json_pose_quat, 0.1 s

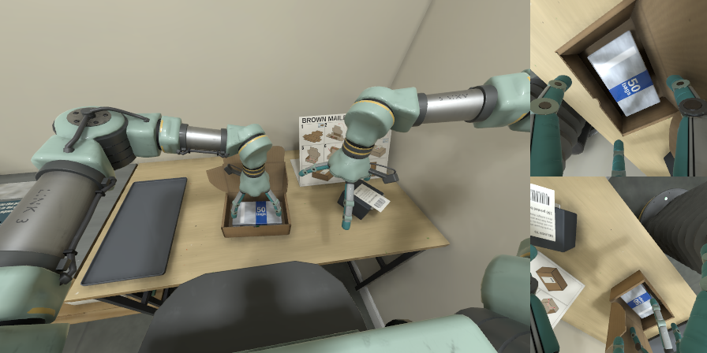R 394 -254 217, 0 0 -100, -29 96 0, 142, tips 0 -109 127, 96 55 128, -95 55 129. L 452 -29 130, 0 0 -100, 100 -8 0, 142, tips 0 81 147, 69 -40 147, -70 -40 147. Base. Camera 106 -13 611, 69 -9 -72, -13 -99 0
{"right": {"position": [0.394, -0.254, 0.217], "rotation": [0.001, -0.144, 0.990, 0.001], "gripper": 0.142, "thumb": [0.000, -0.109, 0.127], "index": [0.096, 0.055, 0.128], "middle": [-0.095, 0.055, 0.129]}, "left": {"position": [0.452, -0.029, 0.130], "rotation": [0.001, 0.736, 0.677, -0.001], "gripper": 0.142, "thumb": [0.000, 0.081, 0.147], "index": [0.069, -0.040, 0.147], "middle": [-0.070, -0.040, 0.147]}, "base": [0.000, 0.000, 0.000]}

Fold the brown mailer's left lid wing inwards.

{"right": {"position": [0.390, -0.249, 0.211], "rotation": [0.000, -0.198, 0.980, -0.001], "thumb": [0.000, -0.104, 0.132], "index": [0.091, 0.052, 0.132], "middle": [-0.090, 0.052, 0.133]}, "left": {"position": [0.446, -0.003, 0.132], "index": [0.070, -0.040, 0.147]}}
